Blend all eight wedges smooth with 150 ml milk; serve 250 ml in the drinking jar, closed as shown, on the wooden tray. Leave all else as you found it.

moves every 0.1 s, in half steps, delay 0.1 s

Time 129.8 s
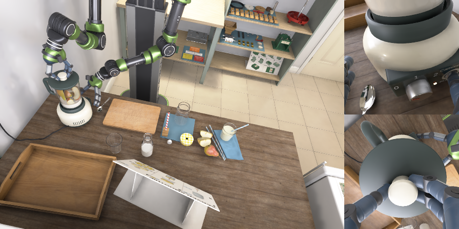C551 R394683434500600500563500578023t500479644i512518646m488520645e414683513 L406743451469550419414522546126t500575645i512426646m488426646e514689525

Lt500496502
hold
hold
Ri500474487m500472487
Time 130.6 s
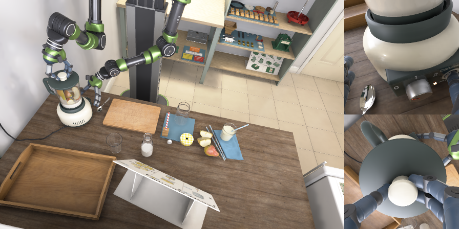C551 R394683434500600500563500578022t500479644i512518645m488520645e414683513 L406743451469550419414522546126t500575646i512426646m488426646e514689525

hold
hold
Lt500496501
hold
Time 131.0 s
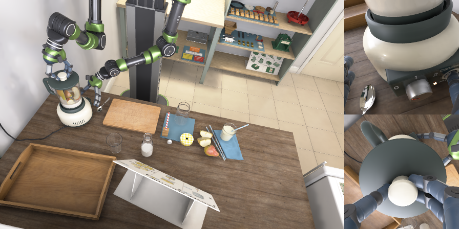C551 R394683434500600500563500578022t500479644i512518645m488520645e414683513 L406743451469550419414522546126t500575646i512426646m488426646e514689525

hold
hold
hold
hold
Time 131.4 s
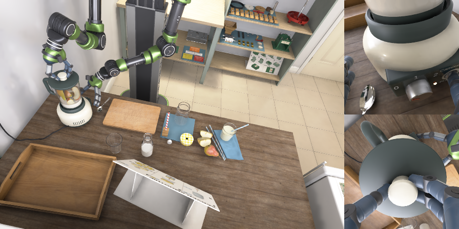C551 R394683434500600500563500578022t500479644i512518645m488520645e414683513 L406743451469550419414522546126t500575645i512426646m488426646e514689525

hold
hold
Lt500496502
hold
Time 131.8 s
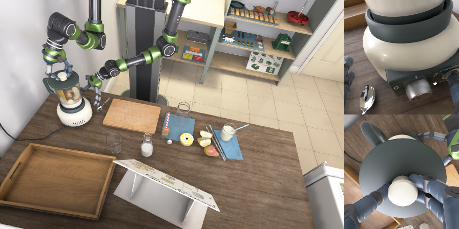C551 R394683434500600500563500578022t500479644i512518645m488520645e414683513 L406743451469550419414522546126t500575645i512426646m488426646e514689525

hold
hold
hold
hold
